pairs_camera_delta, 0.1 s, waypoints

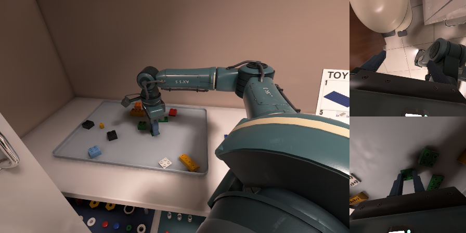R -79 50 627, 1 81 58, -42 -53 74, 25. L -262 692 205, -8 86 50, 53 -38 75, 110. Base. Head -50 36. Camera 1209, 0 -81 -58

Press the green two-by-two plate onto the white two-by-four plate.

R: position x=+0 y=+0 z=+0 rotation rx=+0.1 ry=-0.6 rz=-0.5 grip=-11 | L: position x=+0 y=+0 z=+0 rotation rx=+0.3 ry=-0.4 rz=+0.4 | head pan=+1.0 tilt=+0.1
